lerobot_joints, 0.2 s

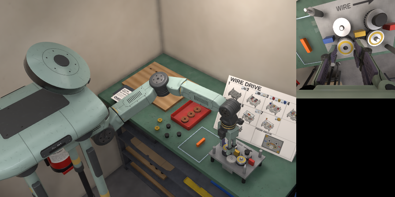R joints 4 107 92 79 72 91 -74, 647 -410 114, 0 0 -100, -14 -99 0, 42. Torso joints 615. Camera -168 -1031 1335, 42 62 -66, 77 -63 -10
{"j1.pos": 3.6, "j2.pos": 107.4, "j3.pos": 92.0, "j4.pos": 79.0, "j5.pos": 72.4, "j6.pos": 91.3, "j7.pos": -74.4, "grip.pos": 35, "t1.pos": 615.0}

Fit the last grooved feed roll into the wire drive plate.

{"j1.pos": 3.5, "j2.pos": 107.1, "j3.pos": 92.3, "j4.pos": 79.3, "j5.pos": 72.7, "j6.pos": 90.9, "j7.pos": -74.5, "grip.pos": 27, "t1.pos": 615.1}
